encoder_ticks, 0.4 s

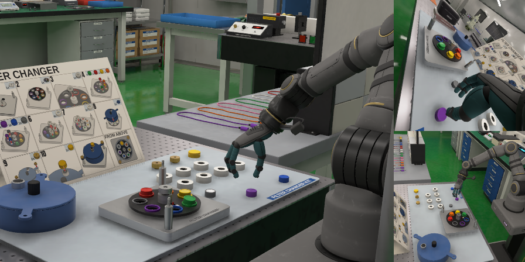R joints 90 40 58 108 5 41 -85, 423 -183 70, 0 0 -100, 76 65 0, 33, tips 13 16 105, 21 62 105, 5 62 105. Torso joints 501. Base. Camera -357 995 537, 60 -76 -26, -78 -63 4
3070,2504,2712,3281,2104,2518,1083,33,13,16,105,21,62,105,5,62,105,501,0,0,2048

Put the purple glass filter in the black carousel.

3080,2518,2699,3264,2091,2538,1061,33,13,16,105,21,62,105,5,62,105,501,0,0,2048
